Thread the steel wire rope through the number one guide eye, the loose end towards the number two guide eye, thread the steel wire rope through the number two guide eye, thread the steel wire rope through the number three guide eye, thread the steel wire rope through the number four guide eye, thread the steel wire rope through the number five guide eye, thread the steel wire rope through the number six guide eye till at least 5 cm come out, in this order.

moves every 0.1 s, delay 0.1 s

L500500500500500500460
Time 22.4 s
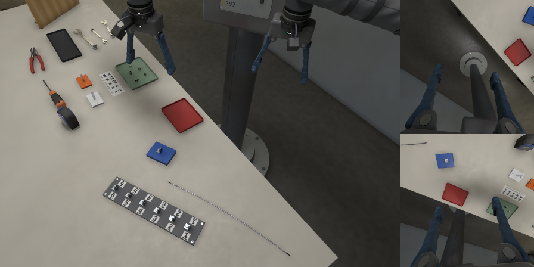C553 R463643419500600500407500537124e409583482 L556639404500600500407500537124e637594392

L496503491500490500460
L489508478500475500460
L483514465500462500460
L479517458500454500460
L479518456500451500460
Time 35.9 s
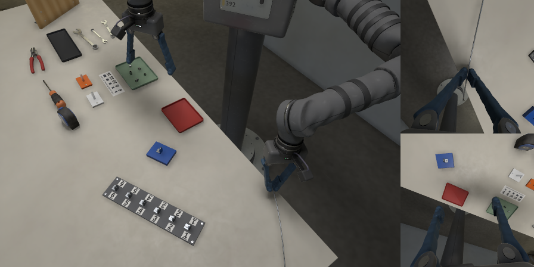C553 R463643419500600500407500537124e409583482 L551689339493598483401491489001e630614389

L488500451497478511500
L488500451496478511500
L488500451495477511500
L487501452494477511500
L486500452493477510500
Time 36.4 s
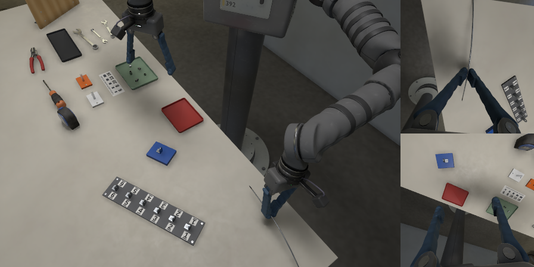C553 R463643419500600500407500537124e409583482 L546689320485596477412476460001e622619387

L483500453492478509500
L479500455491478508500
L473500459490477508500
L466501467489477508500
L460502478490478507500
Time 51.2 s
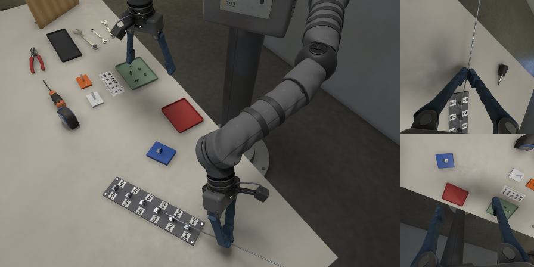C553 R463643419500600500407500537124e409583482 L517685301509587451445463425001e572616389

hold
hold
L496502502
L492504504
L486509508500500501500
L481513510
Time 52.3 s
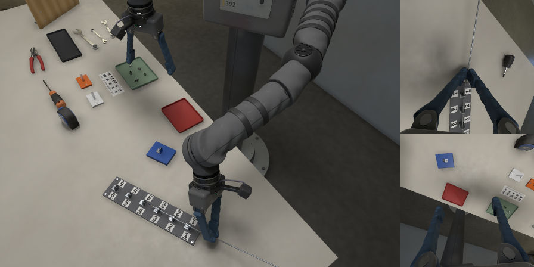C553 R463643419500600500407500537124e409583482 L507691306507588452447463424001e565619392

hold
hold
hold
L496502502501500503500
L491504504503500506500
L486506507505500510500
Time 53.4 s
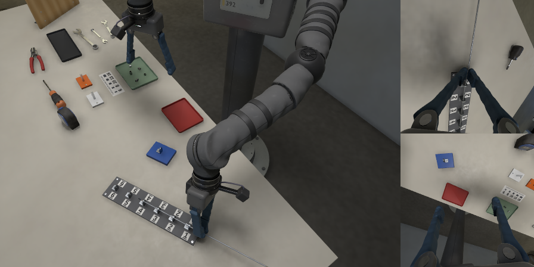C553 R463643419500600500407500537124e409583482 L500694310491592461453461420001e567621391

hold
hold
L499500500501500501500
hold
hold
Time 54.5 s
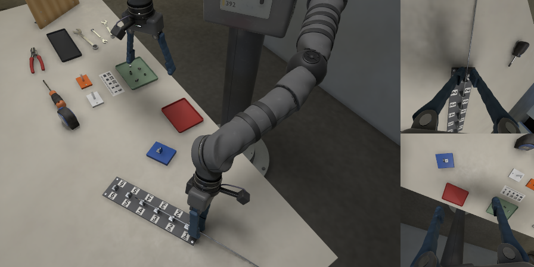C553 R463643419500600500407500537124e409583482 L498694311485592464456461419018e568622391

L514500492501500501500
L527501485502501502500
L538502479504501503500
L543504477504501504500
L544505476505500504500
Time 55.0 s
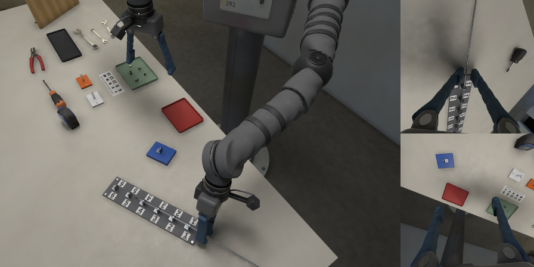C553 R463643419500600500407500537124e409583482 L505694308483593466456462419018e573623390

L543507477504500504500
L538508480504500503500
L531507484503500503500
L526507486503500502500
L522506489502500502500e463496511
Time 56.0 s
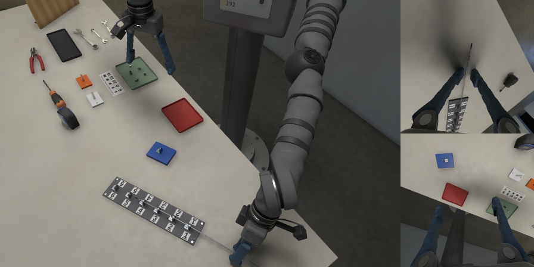C553 R463643419500600500407500537124e409583482 L524697297476593474458466416018e567622392

hold
hold
hold
L507506498500499499483
hold
hold
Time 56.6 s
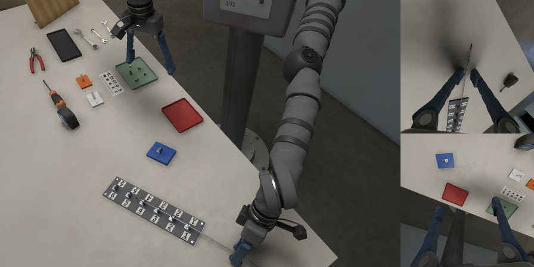C553 R463643419500600500407500537124e409583482 L525697297476593474458466416018e566622392

L506506498
hold
hold
R500500500 L499499498499501499500e505501498
L498496498497501496500e526503491
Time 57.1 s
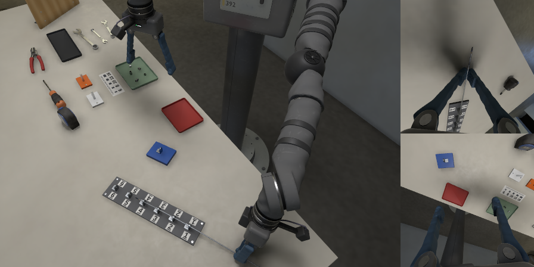C553 R463643419500600500407500537124e409583481 L527698296477594474458466416001e567623391

L497493500495500493500e536502488
L497491502494500492500
L497490503494500491500
L497487503492500488500
L496482503489500485500
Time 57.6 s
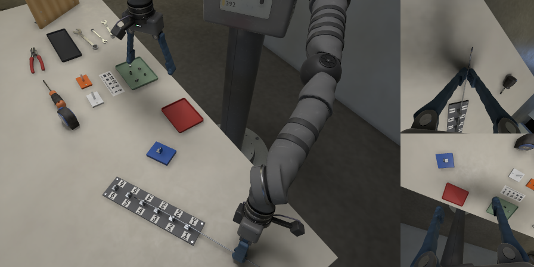C553 R463643419500600500407500537124e409583482 L526696296485594468455465418001e578623388

L496478504487500482500
L495476504486500480500
L496481503489500484500
hold
hold
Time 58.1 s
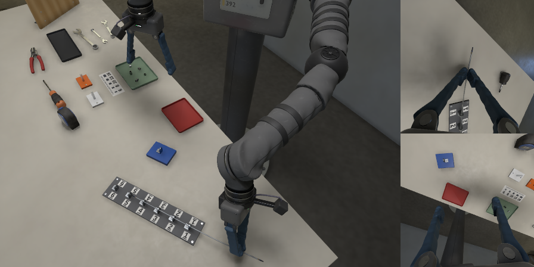C553 R463643419500600500407500537124e409583481 L524688298506588453447463424001e578617387

hold
hold
hold
L495501503
L489503506
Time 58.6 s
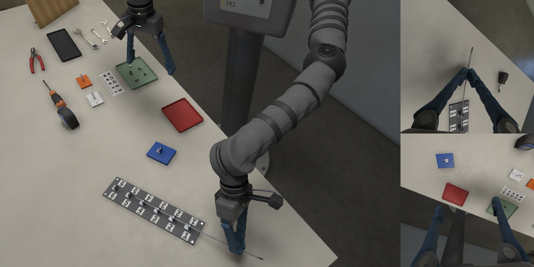C553 R463643419500600500407500537124e409583481 L524687297509587451445463425001e577616387

L479505511
L472508515
L470508516501500501500
L472508515
L473507514501500502500
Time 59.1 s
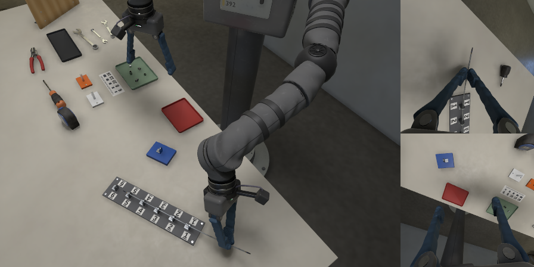C553 R463643419500600500407500537124e409583481 L516689302509587451445463425001e571617389

L472508515502500503500
L471509515504500508500
L471510515507500514500
L472510514509500519500
L475508513510500520500
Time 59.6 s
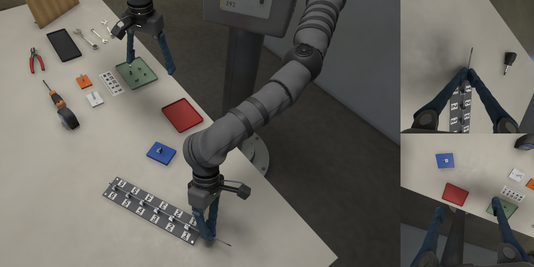C553 R463643419500600500407500537124e409583481 L505692308502589455448462423001e565620392

L482504509508500515500
hold
hold
hold
hold
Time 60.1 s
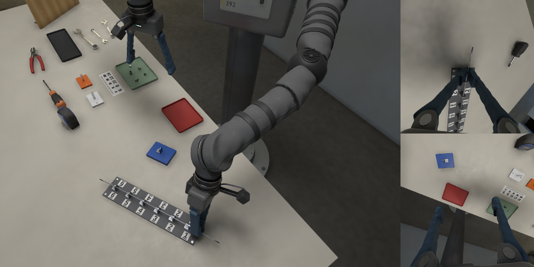C553 R463643419500600500407500537124e409583482 L498694311486592464455461419001e568622391

L500500500500500500517
hold
hold
hold
hold
hold
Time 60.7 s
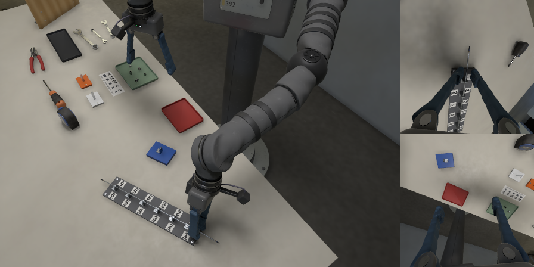C553 R463643419500600500407500537124e409583482 L498694311485592464455461419018e568622391

L500498501
L501489504
L504478507
L509464507
L514454505
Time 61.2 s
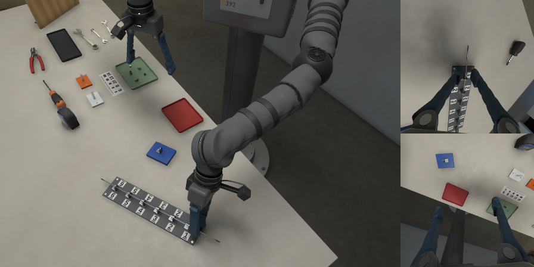C553 R463643419500600500407500537124e409583482 L499690312486592464455461419018e571620390

L518446501
L520442498
L522440496
L521443495
L515459496
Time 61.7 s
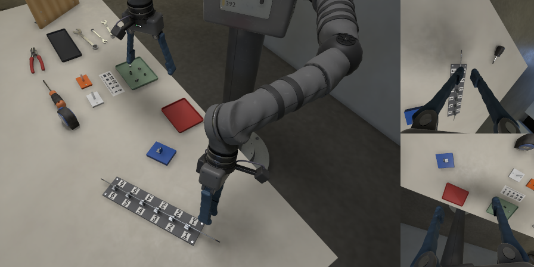C553 R463643419500600500407500537124e409583482 L506668312485592463456461419018e582608386

L509477498
hold
hold
hold
hold
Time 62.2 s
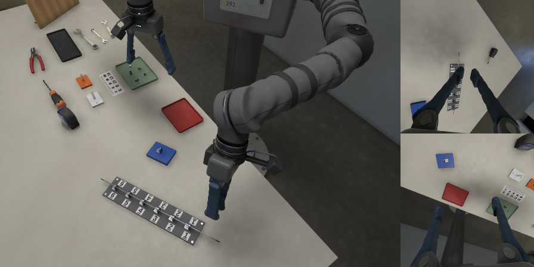C553 R463643419500600500407500537124e409583482 L509660312485592464455461419018e585602385

hold
hold
hold
hold
hold
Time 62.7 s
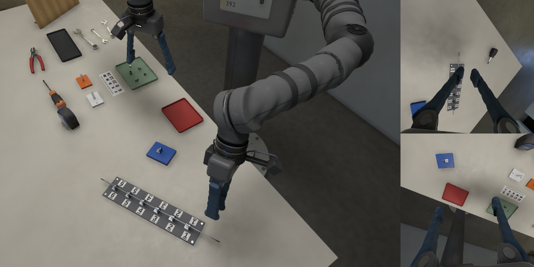C553 R463643419500600500407500537124e409583482 L509660312486592464455461419018e585602385

hold
hold
hold
hold
hold
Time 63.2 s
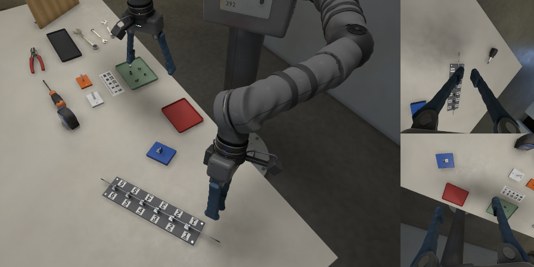C553 R463643419500600500407500537124e409583482 L509660312486592464455461419018e585602385

done
